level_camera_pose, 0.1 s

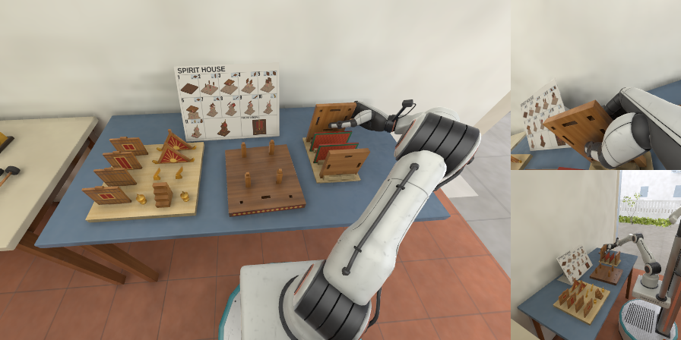R 310 521 674, -94 34 -7, -8 -1 100, 13, tips 21 49 177, 30 82 179, 6 84 178, -18 84 173, -39 84 155. Base. Head -4 51. Camera 615, 0 78 63, 100 0 0
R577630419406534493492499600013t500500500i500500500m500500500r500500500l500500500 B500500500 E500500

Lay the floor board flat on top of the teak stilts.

R577630418406534493492500600000t502520494i499490496m500495498r501496498l500497499
